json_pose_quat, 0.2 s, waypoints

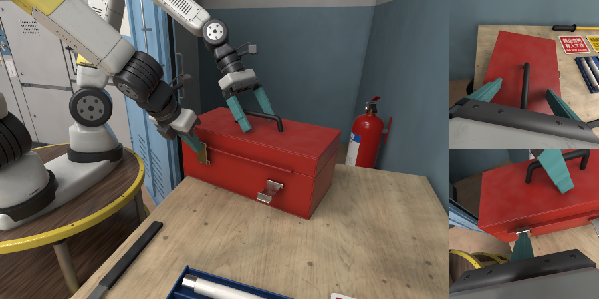R 464 102 1033, 16 59 -79, 97 -25 0, 0. L 608 206 1087, 55 -20 -81, -35 -94 0, 110. Camera 770 -518 1342, -31 85 -42, 94 34 0
{"right": {"position": [0.464, 0.102, 1.033], "rotation": [0.195, -0.750, -0.579, -0.255], "gripper": 0.000}, "left": {"position": [0.608, 0.206, 1.087], "rotation": [0.054, 0.936, -0.168, 0.304], "gripper": 0.110}}

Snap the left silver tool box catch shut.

{"right": {"position": [0.470, 0.113, 1.034], "rotation": [0.196, -0.749, -0.579, -0.256]}, "left": {"position": [0.605, 0.204, 1.068], "rotation": [0.051, 0.940, -0.169, 0.291]}}
